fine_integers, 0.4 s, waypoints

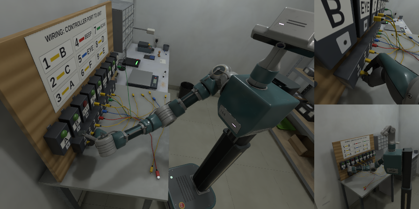R 705 -173 863, 53 -20 -82, -35 -94 0, 1, tips 16 35 124, 16 58 126, 7 45 63, -10 43 56, -22 41 51. Base. Camera 611 337 1562, -32 -69 -65, -94 30 15
70490,-17330,86276,28575,-5105,8872,116,1561,3490,12391,1576,5755,12565,672,4457,6289,-981,4307,5613,-2164,4141,5094,0,0,0

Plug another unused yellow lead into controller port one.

71113,-17386,86314,28583,-5088,8927,0,1975,5800,11443,2075,3351,11477,667,4407,6312,-1003,4254,5566,-2126,4141,5096,10,2,0
